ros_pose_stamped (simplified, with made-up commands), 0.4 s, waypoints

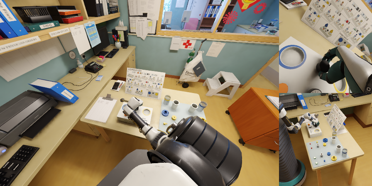R 450 -391 850, 1 1 -100, 51 -86 -1, 33, tips 16 23 124, 24 72 125, 6 71 125, -10 41 57, -22 42 52. Base. Head -43 45. Camera 50 -59 1561, 52 -48 -71, -68 -73 0
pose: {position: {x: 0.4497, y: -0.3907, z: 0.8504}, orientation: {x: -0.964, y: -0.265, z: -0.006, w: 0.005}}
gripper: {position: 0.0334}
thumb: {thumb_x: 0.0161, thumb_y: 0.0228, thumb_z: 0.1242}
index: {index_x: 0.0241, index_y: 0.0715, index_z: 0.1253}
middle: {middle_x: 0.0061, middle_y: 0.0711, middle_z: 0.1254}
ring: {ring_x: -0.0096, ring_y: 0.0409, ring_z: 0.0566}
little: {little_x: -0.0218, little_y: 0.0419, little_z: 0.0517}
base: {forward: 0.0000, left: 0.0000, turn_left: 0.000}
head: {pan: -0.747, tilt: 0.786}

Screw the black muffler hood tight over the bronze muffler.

pose: {position: {x: 0.4496, y: -0.3907, z: 0.8505}, orientation: {x: -0.981, y: 0.194, z: 0.000, w: 0.003}}
gripper: {position: 0.0190}
thumb: {thumb_x: 0.0181, thumb_y: 0.0417, thumb_z: 0.1192}
index: {index_x: 0.0229, index_y: 0.0600, index_z: 0.1224}
middle: {middle_x: 0.0058, middle_y: 0.0600, middle_z: 0.1213}
ring: {ring_x: -0.0102, ring_y: 0.0434, ring_z: 0.0561}
little: {little_x: -0.0215, little_y: 0.0419, little_z: 0.0515}
base: {forward: -0.0001, left: 0.0001, turn_left: 0.000}
